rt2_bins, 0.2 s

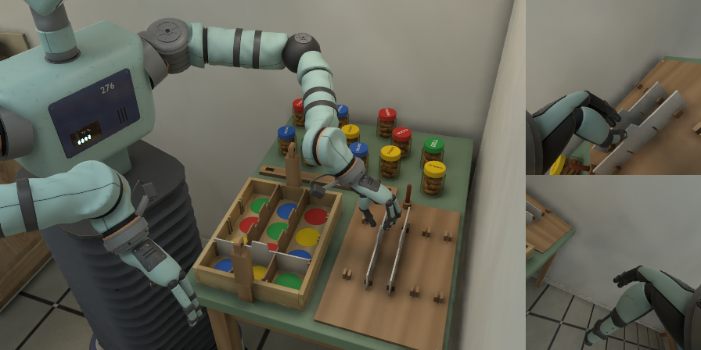R 508 -170 1038, -1 0 -100, 100 0 -1, 81, tips 13 -10 103, 18 89 104, 3 90 105. L 614 262 919, 12 4 -99, -94 -32 -13, 14, tips 13 -26 104, 17 -53 105, 4 -53 105. Base. Camera 949 -384 1624, -56 55 -62, 75 66 -9

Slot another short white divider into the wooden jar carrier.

0 128 128 128 128 128 128 0 128 128 128 128 128 128 128 128 128 129 128 115 128 128 128 212 128 128 128 128 128 128 128 128 128 128 128 128
